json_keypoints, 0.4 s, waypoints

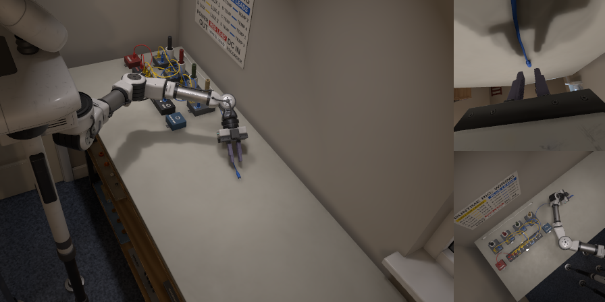R 791 -115 899, -17 -75 -64, 98 -22 0, 22. Base. Camera 80 -1036 2047, 42 59 -69, 86 -50 10
{"arm": {"points": [810.7, -24.9, 975.9, 770.6, -110.0, 898.6, 811.1, -119.1, 898.6]}, "base": [0.0, 0.0, 0.000]}

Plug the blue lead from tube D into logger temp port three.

{"arm": {"points": [800.3, -64.3, 942.0, 759.9, -149.4, 864.8, 800.4, -158.5, 864.8]}}
